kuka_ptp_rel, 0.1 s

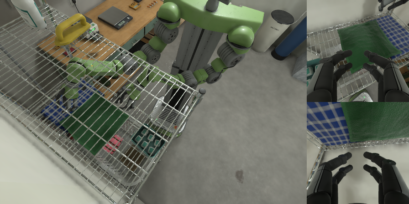R joints 28 42 39 45 153 106 47, 719 -511 1267, 60 -19 -78, 30 95 0, 28, tips 18 -22 147, 18 22 147, -18 22 147, -18 -22 147. L joints -45 22 57 53 141 106 -116, 572 -251 1268, 56 -41 -72, -58 -81 1, 28, tips 18 22 147, 18 -22 146, -18 -22 146, -18 22 146. Torso joints 845. Camera 899 29 2078, -46 -14 -88, -41 91 7

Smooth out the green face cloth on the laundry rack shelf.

R: PTP_REL {A1 -0.15, A2 0.11, A3 0.03, A4 -0.20, A5 -0.51, A6 0.17, A7 0.32}
R: GRIP(27.4)
L: PTP_REL {A1 0.03, A2 -0.10, A3 0.07, A4 0.10, A5 0.01, A6 0.06, A7 -0.05}
L: GRIP(27.6)
